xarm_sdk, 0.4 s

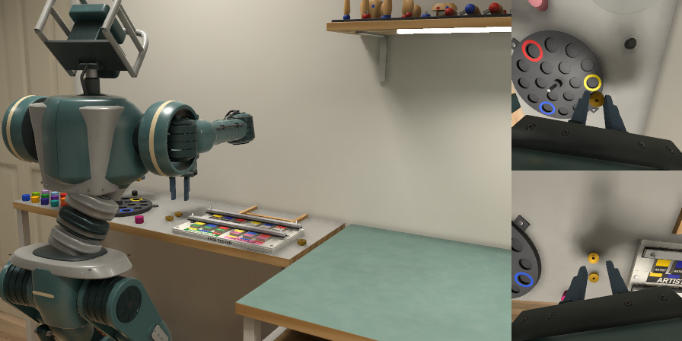R 475 26 71, -1 -1 -100, 19 -98 0, 35. L 575 263 99, 0 0 -100, 93 -36 0, 25. Base. Camera -1063 -906 514, 90 38 -19, 39 -92 1
right.set_servo_cartesian([475.2, 26.1, 71.2, 179.7, 0.5, 11.1])
right.set_gripper_position(267)
left.set_servo_cartesian([575.2, 262.7, 99.2, 179.9, 0.1, 69.0])
left.set_gripper_position(194)
base.move(0.0, 0.0, 0.0)

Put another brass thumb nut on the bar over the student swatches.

right.set_servo_cartesian([475.9, 32.8, 53.5, 179.8, 0.1, 14.7])
left.set_servo_cartesian([575.2, 262.7, 99.0, 179.9, 0.1, 69.0])
left.set_gripper_position(1)
base.move(0.0, -0.1, 0.0)
